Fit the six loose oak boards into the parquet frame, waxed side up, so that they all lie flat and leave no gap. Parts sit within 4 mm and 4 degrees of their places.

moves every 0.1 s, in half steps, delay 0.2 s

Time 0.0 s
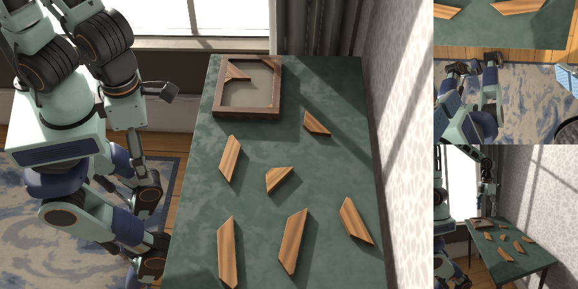C550 R448666384501600500517499401138e389561439

hold
B502498495
B508494481
B515488463
B521482448
B525478439
B526477436
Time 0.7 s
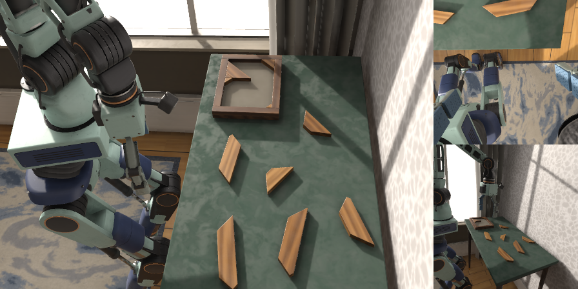C550 R449666375501600499507499400138e395561435

B523480442
B519484451
B513489468
B506495485
hold
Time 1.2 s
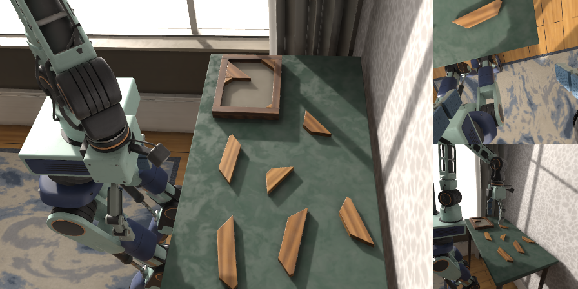C550 R447666354501600500488500401138e407561424

hold
hold
hold
hold
hold
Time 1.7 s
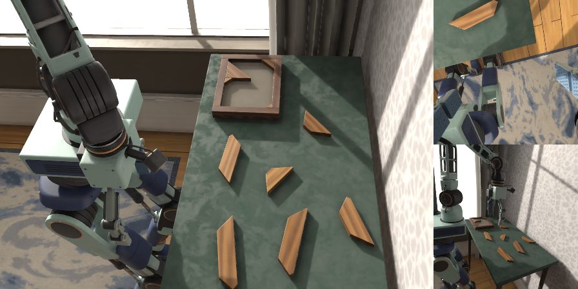C550 R447666354500600499487499401138e407561424

R508500503500502500460
R522500506500506500460
R551500513500514500460
R581502522501524502460
R606504529501532502460
R621510533500536500460
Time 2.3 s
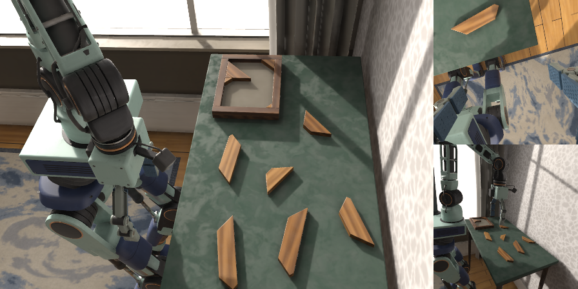C550 R455666356500600500479500402111e410561422

R628530535499538498471
R630552534499538498500
R630576536501538497500
R630592536501538497500
R628600535499538498500
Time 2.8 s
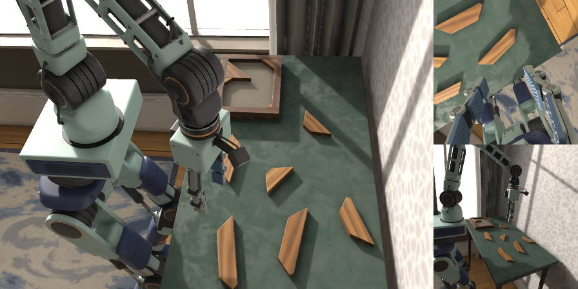C550 R488674365499600500447499415060e430565411

R630600534499540498500
R630600534498540496500
R627600533498538496500
R630600534498538496500
R630600534498538496500
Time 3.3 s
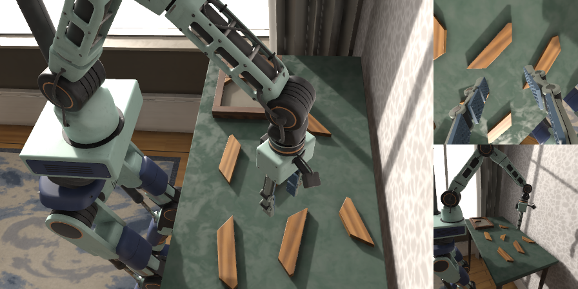C550 R519698374498600500423499437060e456578405

R627602533498538496500
R622600531498536496500
R599590523498528496500
R572578517498522496500
R540548507
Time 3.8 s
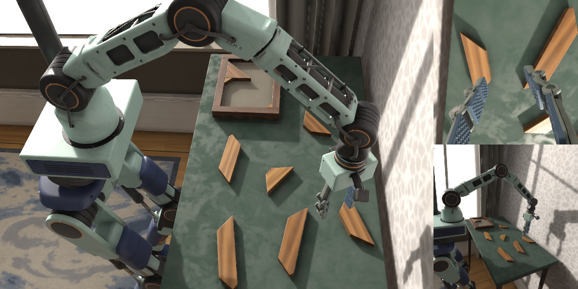C550 R553725383498600500406499467060e485607408

R517524499500504496500
R505508496
hold
hold
hold
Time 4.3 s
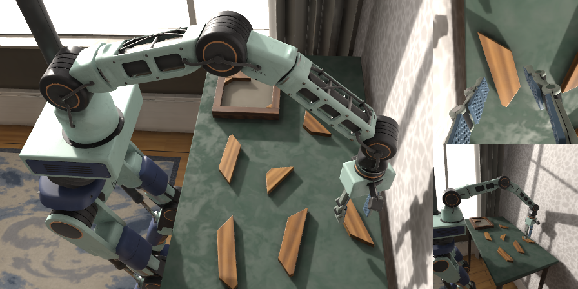C550 R564737386500600500403500477060e492622409

R501508497
R503516497
R503520497
R503516497
R501518497
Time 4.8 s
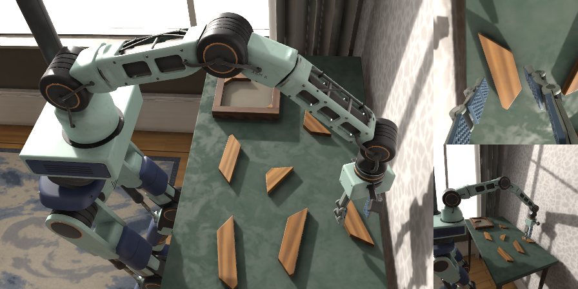C550 R564739385500600500403500477060e493624408

R500518500
R500512500
R500506500
hold
hold
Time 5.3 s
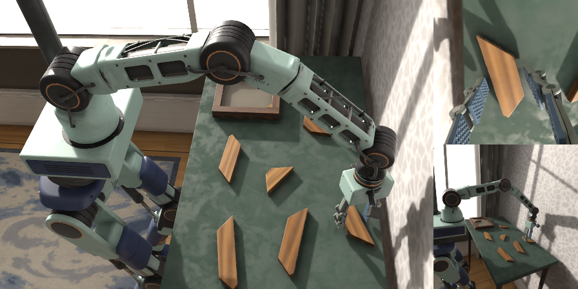C550 R564743385500600500403500477060e493627408

R500500500498500501476
hold
hold
hold
hold
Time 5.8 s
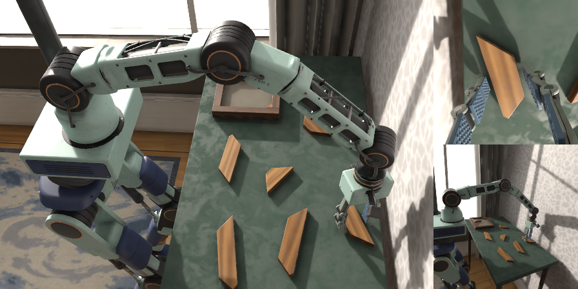C550 R564743385500600500403500477052e493627408

hold
hold
R500500500500500500490
hold
hold
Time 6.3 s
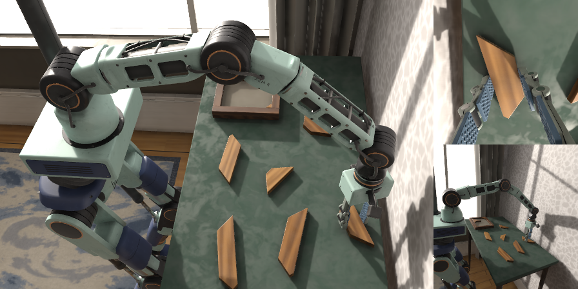C550 R564743385500600499403500477042e493627408

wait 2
R500492500
R499478503500498500500
R496452510500492500500
R493434525500482500500
R483438557500462500500
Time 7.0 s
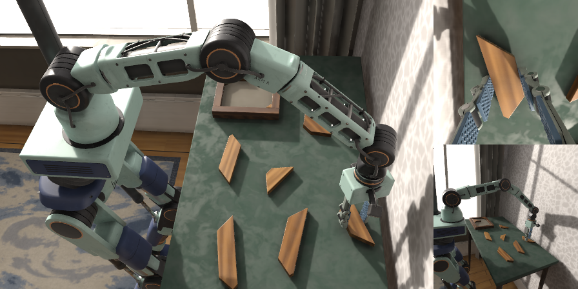C550 R564740385500600499403500476042e492623409

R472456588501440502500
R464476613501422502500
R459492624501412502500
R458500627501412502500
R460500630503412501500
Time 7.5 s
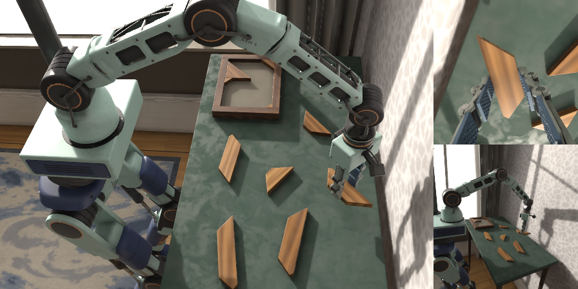C550 R557728407500600499428500431042e486606419

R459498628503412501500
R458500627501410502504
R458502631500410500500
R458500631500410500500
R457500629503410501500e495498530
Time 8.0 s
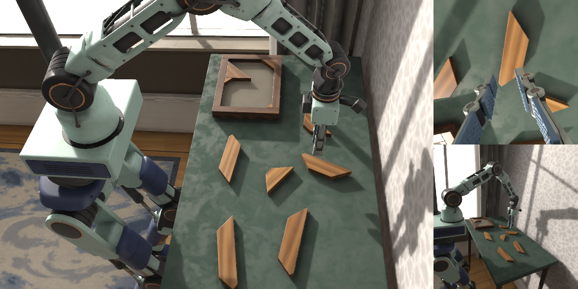C550 R546729442500600499504499400034e482599430

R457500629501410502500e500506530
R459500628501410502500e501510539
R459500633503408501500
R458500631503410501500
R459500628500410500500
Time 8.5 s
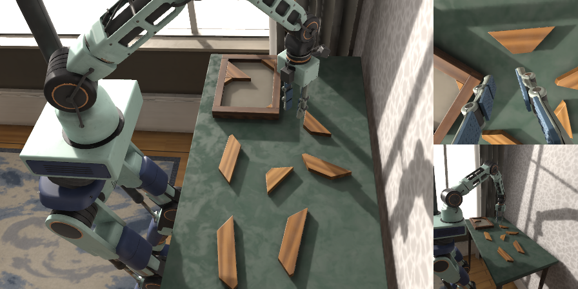C550 R536728473500600499572499431036e481600438

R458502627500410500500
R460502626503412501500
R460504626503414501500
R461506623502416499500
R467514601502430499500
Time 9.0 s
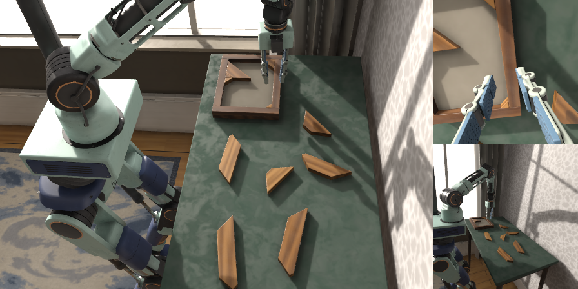C550 R523729512500600499599500517036e482609455

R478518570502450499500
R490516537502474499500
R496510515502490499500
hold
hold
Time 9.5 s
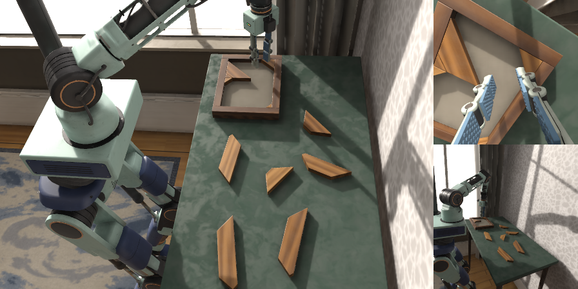C550 R517732532500600499579500561036e482618465

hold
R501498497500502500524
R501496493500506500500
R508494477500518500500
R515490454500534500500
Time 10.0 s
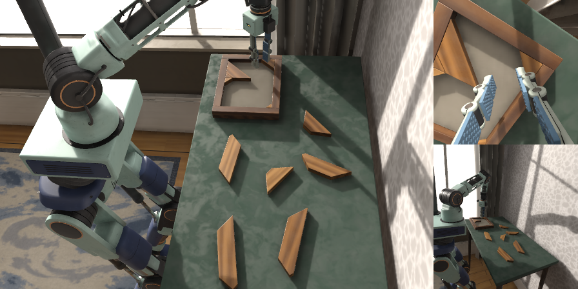C550 R517732532500600500580500561040e482617464

R528490423500558500500
R535494398501578502500
R539498383501588502500
R542500375498594501500
R540500381498592501500
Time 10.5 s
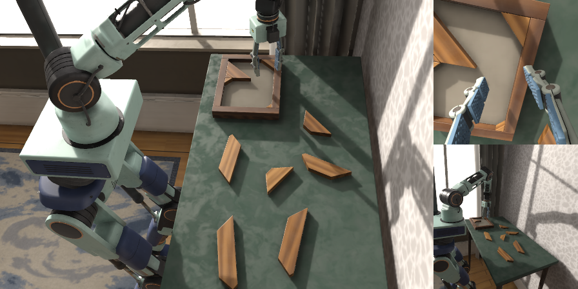C550 R523731513500600500599500514060e482608453

R542500380498592501500
R542500375498592501500
R541500376498594501500e503486451
R540500381498592501500
R540500381498592501500
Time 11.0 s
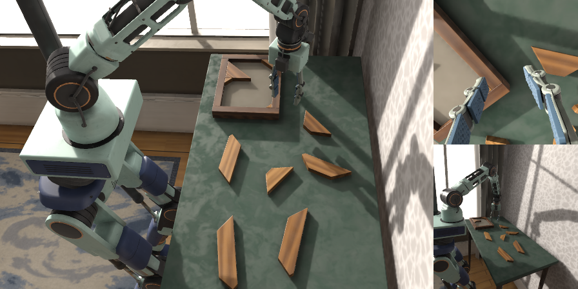C550 R535731479500600500574500433060e482601440

R542500380498592501500
R542502380500592500500
R541508382499588498500
R538516386497586499500
R532528406498572501500
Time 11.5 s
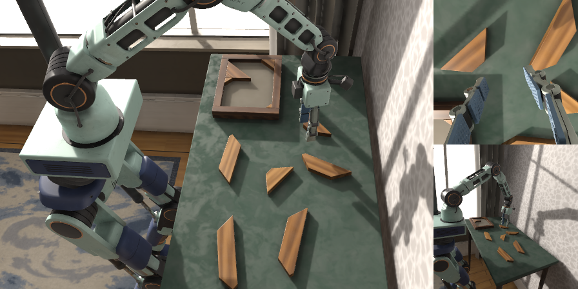C550 R546731446500600501495501400060e484602429

R522538434498550501500
R512534462497528499500
R505522487499510498500
hold
hold
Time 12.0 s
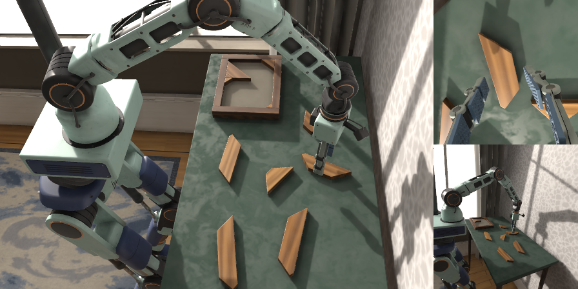C550 R553738427500600500448500414060e488609425

hold
hold
hold
R500508504
R501516506
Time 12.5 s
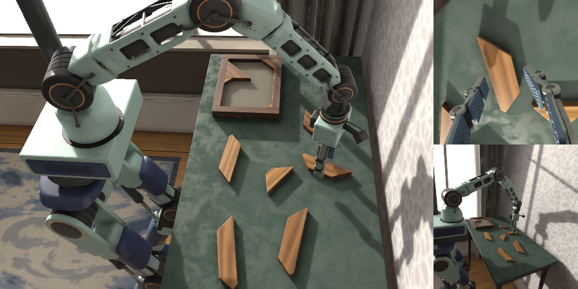C550 R553739427500600500448500414060e488609425

R501520506500502500500
R501518502
R500514500
R500508500
hold
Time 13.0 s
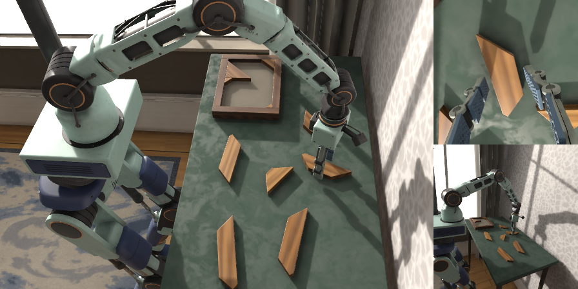C550 R553743428500600500448500415060e490612426

hold
R500500500500500500476
hold
hold
hold
hold
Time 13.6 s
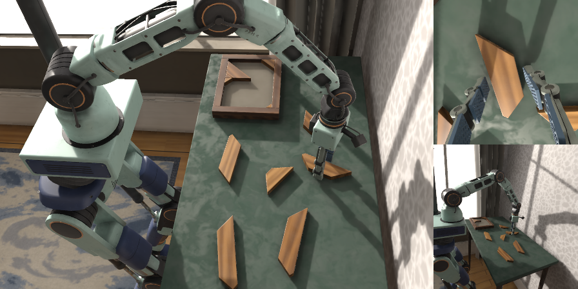C550 R553744428500600500448500415054e490613426

hold
hold
R500500500500500500490
hold
hold
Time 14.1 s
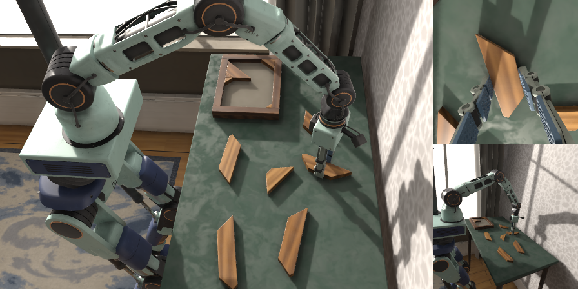C550 R553744428500600500448500415042e490613426

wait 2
R500490500
R500478500500498500500
R498452510500492500500
R491436524500480500500
R480436556500456500500
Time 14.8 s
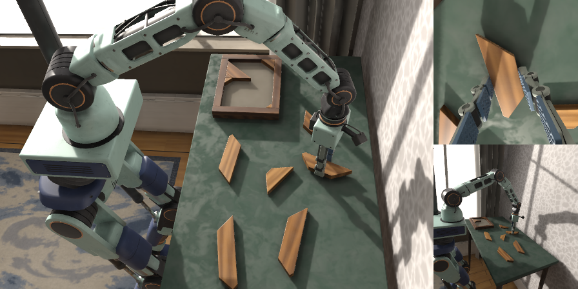C550 R553740429500600500449500414042e488609426

R470456587501434502500
R463478612499416503500
R459494622500406500500
R456500627500402500500
R455498630503402501500
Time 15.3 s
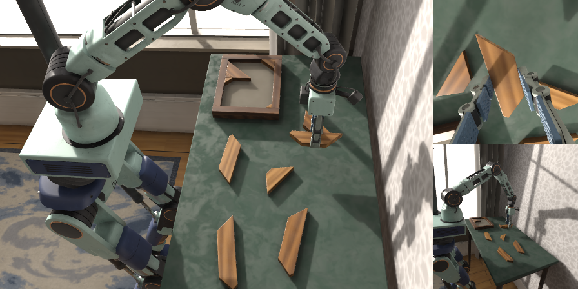C550 R545729450500600499502500400042e482600433

R456498627503404501500
R455500628503402501500
R456500627502402499500
R455500630502402499500
R455500628502402499500
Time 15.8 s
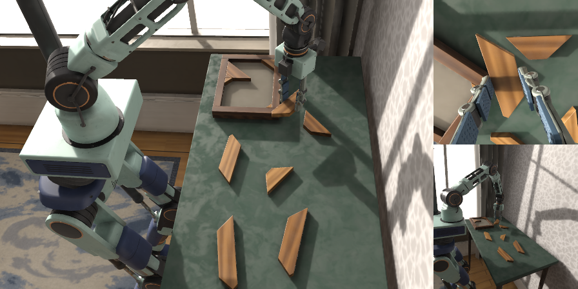C550 R533728484500600500581500442042e481602444

R458500625502404499500
R456504627502402499500
R460508619502408499500
R467514597502424499500
R475520569502446499500
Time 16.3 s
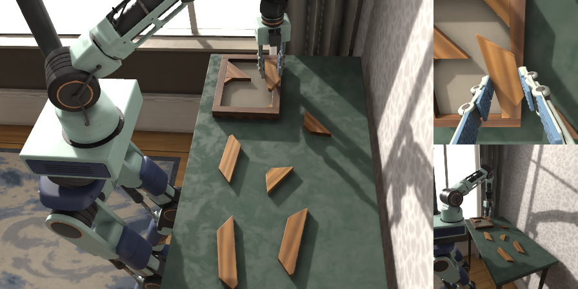C550 R521729519500600500596500530042e482611459

R486518539502470499500
R494510516503488501500
Re505510496
R502500499500500500500
hold
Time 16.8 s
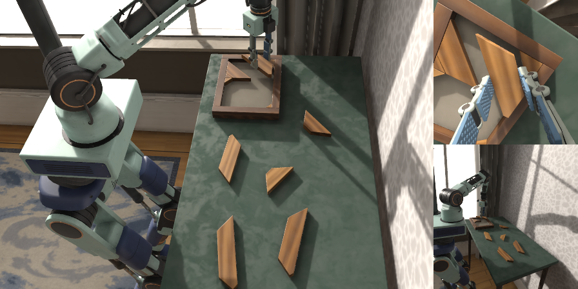C550 R517733532500600500579500561042e482617465

hold
R502506504
R503510507
R505510507
R504506505
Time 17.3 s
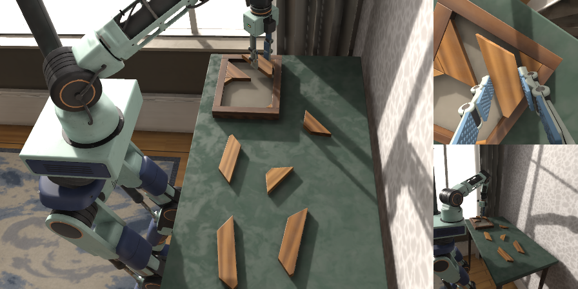C550 R517734532500600500579500561042e483619465

R502506504
R501506502
R500506500
R500506500
R501506502
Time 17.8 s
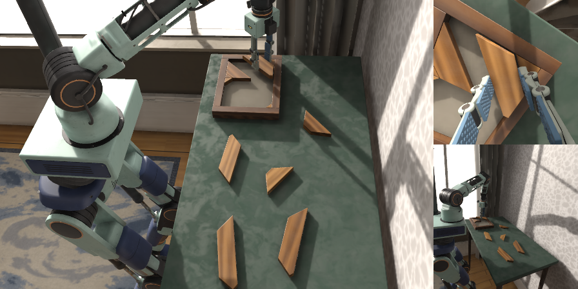C550 R518736533500600500579500561042e483621466

R503508501
R503508501
hold
R501502502
hold
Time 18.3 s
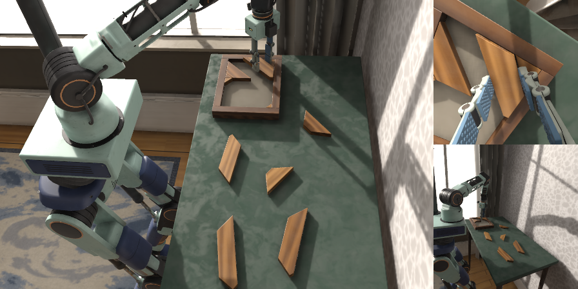C550 R518737534500600500579500561042e483622467

hold
R500502500498500501514
R500502500498500501510
hold
hold
R500504500505500496500
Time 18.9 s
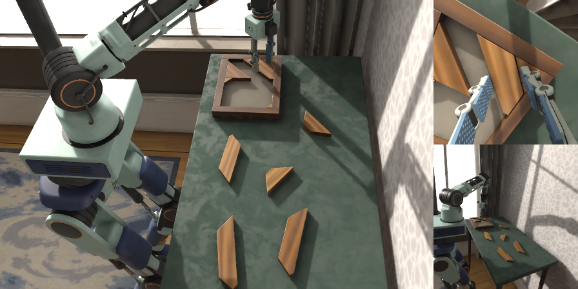C550 R518738534500600499579500561052e483623467

R499506498510500487500
R497506499510500487500
R503504501506500493500
R506502504
R506502504
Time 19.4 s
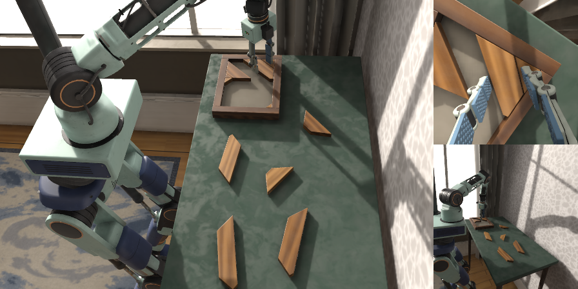C550 R518738534508600506579490561052e482618466

hold
hold
hold
R497498499
R497494497500500500508
R497490497498500501500
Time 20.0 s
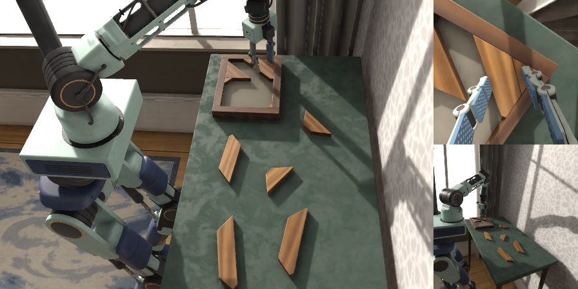C550 R519738534508600506579490561052e482618466

R497486493497502503500
R491476478495506509500
R484468452492512512500
R473470422493522509500e499454451
R466482395496530506500
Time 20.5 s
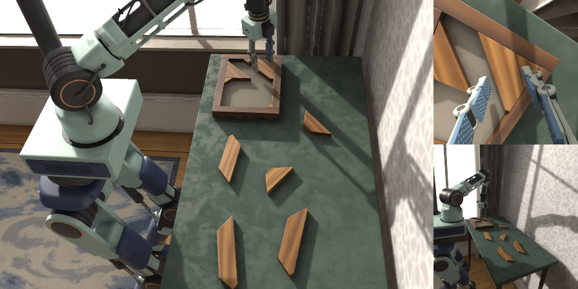C550 R517734530504600503581495558054e482614462

R461492382497534503500
R459498378499536503500
R458500377499536503500
R459500374498536501500
R458500377498536501500
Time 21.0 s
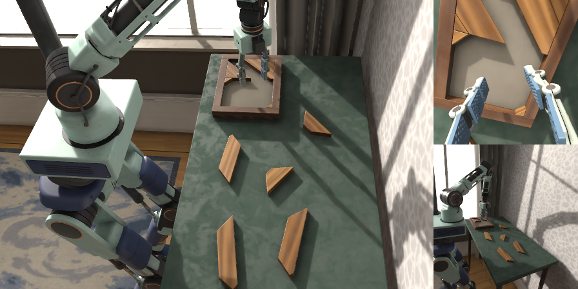C550 R507731501501600501595499532060e477596445

R459500378499536503500
R457500375499536503500
R459500378498534501500
R459506378498534501500
R462514386499532503500
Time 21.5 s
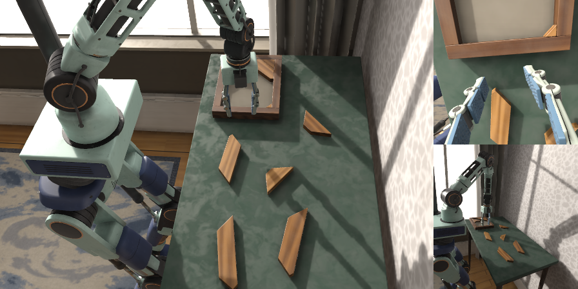C550 R497731471500600501600500502060e469585434

R470528409499526503500
R475540432498520501500
R487534464498512501500
R494522485
R501508497
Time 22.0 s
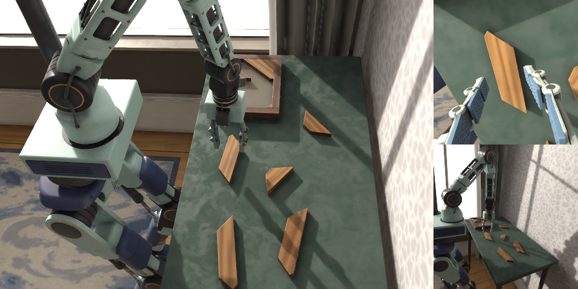C550 R488737442500600501597500474060e468584427

hold
hold
hold
R502506504
R503510507
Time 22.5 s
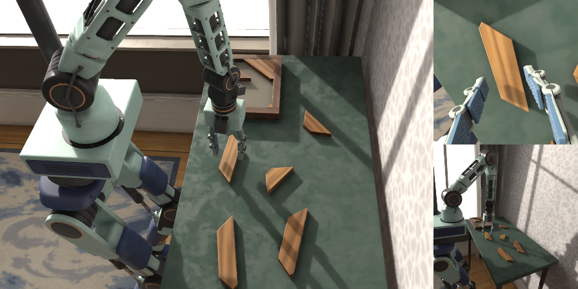C550 R487739442500600500596500473060e469584428

R503512507
R504512505
R503514503500502500500
R501516502
R501512502
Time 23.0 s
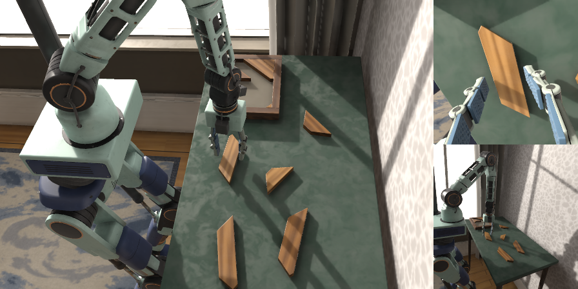C550 R488742443500600500596500473060e472587430

R500508500
hold
hold
hold
R500500500500500500476
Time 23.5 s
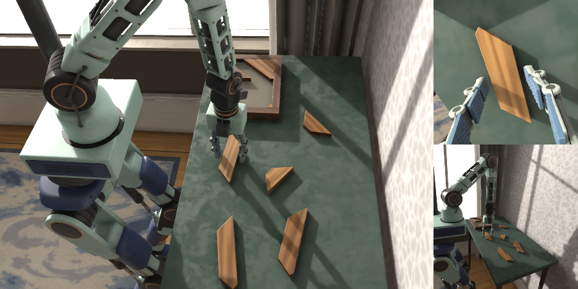C550 R488744443500600500596500472060e473589432

hold
hold
hold
hold
hold
hold
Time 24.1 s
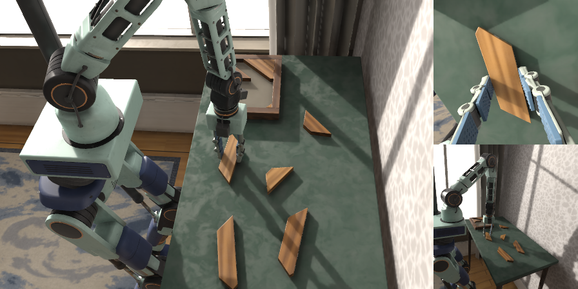C550 R488744443500600500596500472042e473589432

R500500500500500500490
hold
hold
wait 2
R500490500
R501476502
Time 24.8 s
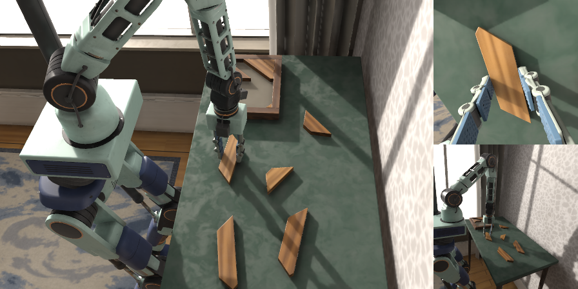C550 R488744443500600500596500472042e473589432

R502452510500496500500
R505436526500492500500
R511438556500482500500
R517456586500474500500
R524478612500466500500
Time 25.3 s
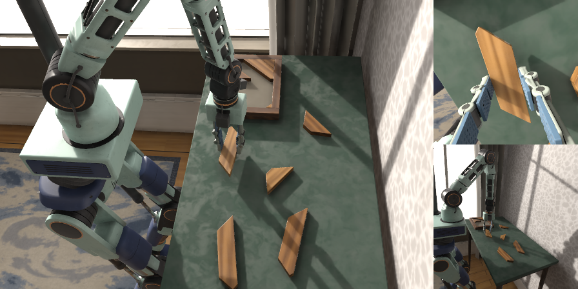C550 R489733447500600500597500476042e464581428

R523494625500462500500
R524500627500462500500
R523500625502462499500
R524500629503462501500
R524500629502462499500
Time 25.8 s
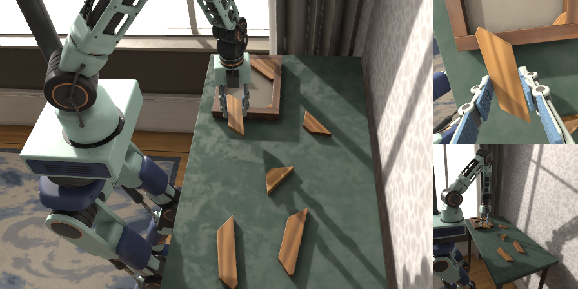C550 R495729478500600499600500509042e469587440

R526502626502462499500
R526502628502462499500
R526504626502462499500
R522508619504466498500
R517516595504472498500
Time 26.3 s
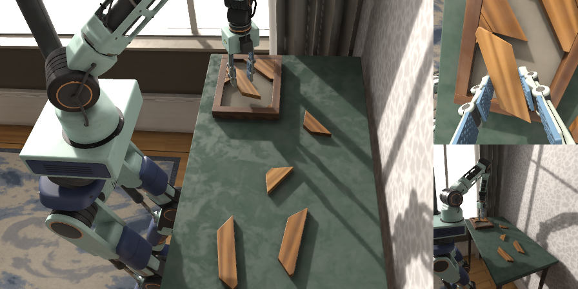C550 R502729513499600499590502544042e477602456

R514524568501478497500
R509520537501488497500
R504512516
hold
R500500500502500499500
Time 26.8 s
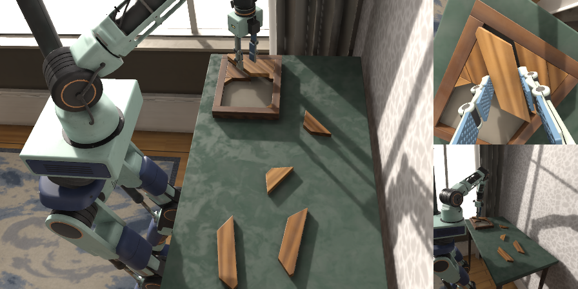C550 R505733532500600499579501561042e479613466

hold
hold
R502502499
R502506499
R502508499
